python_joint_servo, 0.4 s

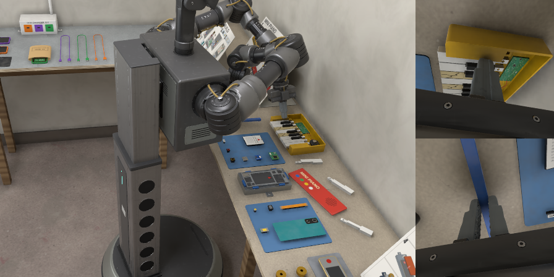R joints 106 -19 -110 107 -62 8 49, 333 90 43, 0 -1 -100, -24 -97 1, 13. L joints 105 13 -124 97 -35 8 75, 552 28 51, 9 -38 -92, 97 -16 16, 0. Torso joints 683. Base. Camera -508 -1200 1071, 40 70 -60, 90 -44 8
right.servo_j([1.850, -0.336, -1.913, 1.862, -1.086, 0.140, 0.854])
right.gripper.move(0.013)
left.servo_j([1.836, 0.231, -2.165, 1.694, -0.617, 0.136, 1.314])
left.gripper.move(0.000)
torso.move(0.683)
base.move(0.000, 0.000, 0.000)

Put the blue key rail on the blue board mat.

right.servo_j([1.800, -0.359, -1.957, 1.840, -1.069, 0.086, 0.818])
right.gripper.move(0.000)
left.servo_j([1.835, 0.232, -2.166, 1.694, -0.615, 0.136, 1.313])
